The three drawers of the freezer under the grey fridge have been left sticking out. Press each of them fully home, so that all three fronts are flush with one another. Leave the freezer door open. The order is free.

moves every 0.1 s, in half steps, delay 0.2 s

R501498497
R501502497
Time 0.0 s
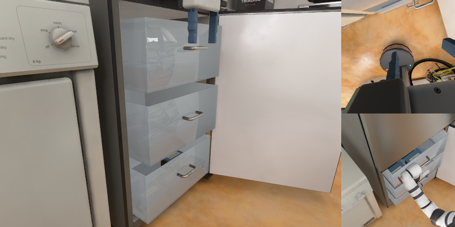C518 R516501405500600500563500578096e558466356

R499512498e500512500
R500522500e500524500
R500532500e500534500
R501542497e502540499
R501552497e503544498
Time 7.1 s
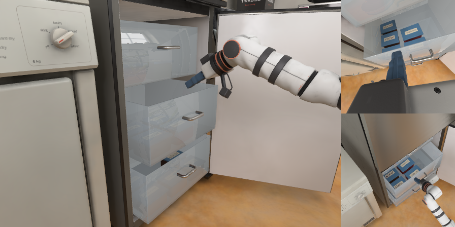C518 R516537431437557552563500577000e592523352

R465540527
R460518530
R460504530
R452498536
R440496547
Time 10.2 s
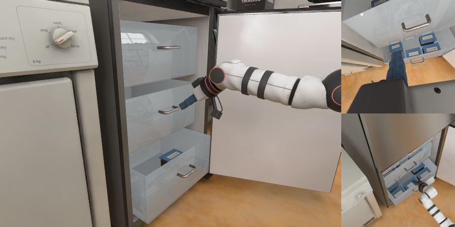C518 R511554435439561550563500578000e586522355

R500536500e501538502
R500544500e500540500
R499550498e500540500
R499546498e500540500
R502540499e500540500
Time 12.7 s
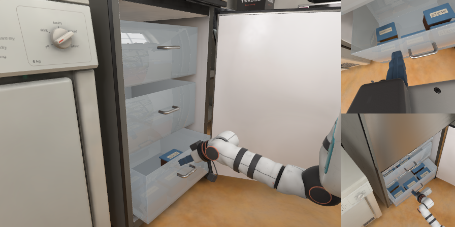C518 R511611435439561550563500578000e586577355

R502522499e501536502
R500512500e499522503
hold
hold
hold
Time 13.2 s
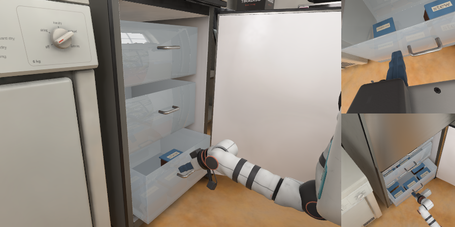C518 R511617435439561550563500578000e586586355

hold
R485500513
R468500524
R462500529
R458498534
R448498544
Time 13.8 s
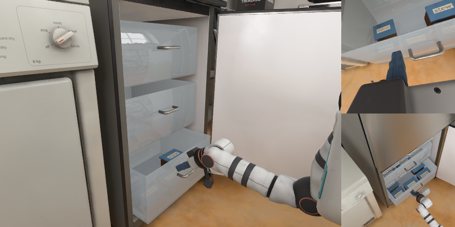C518 R507617438439561550563500578000e583585358

R434498553
R434500553
R441500548
R456500535
R472500522
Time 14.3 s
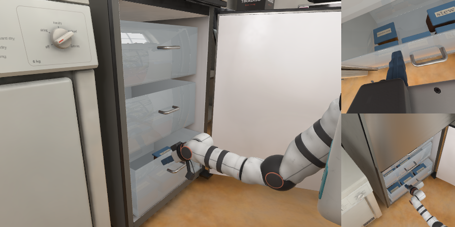C518 R492617450439561549562500578000e566575370

R487500509
R497500502
hold
hold
R513500491500500500540
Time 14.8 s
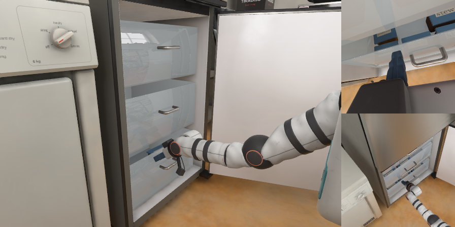C518 R485617456439562550563500578000e558567376

R532500476500500500540
R554500455500500500540
R571498441500500500540
R579500435500500500540
R576502438500500500540
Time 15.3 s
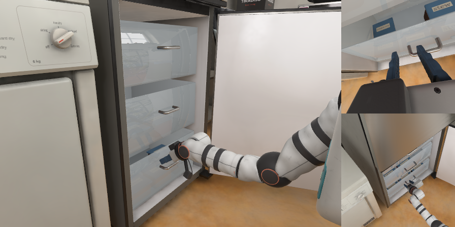C518 R494617449439562550563500578045e566576370

R560502449498500501540
R541500464
R522500482500498500500
hold
hold
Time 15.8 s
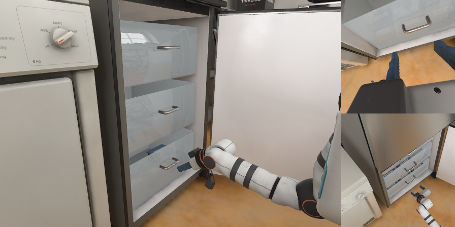C518 R510617435439562550563500577080e585586356

R501500497
hold
hold
hold
hold
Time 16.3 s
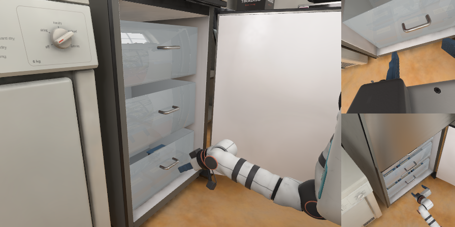C518 R510617435439562550563500578096e586586355

hold
hold
hold
hold
hold
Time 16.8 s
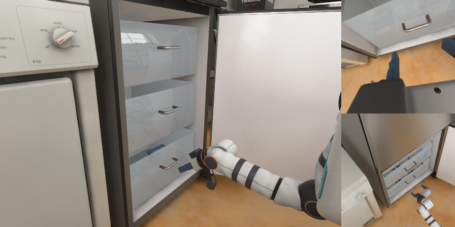C518 R510617435439562550563500578096e586586355

hold
hold
hold
hold
hold
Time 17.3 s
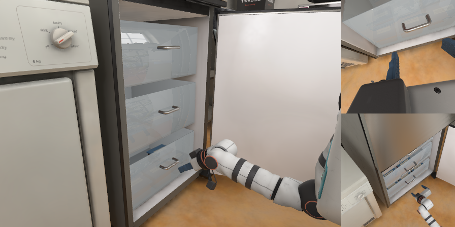C518 R510617435439562550563500578096e586586355

done
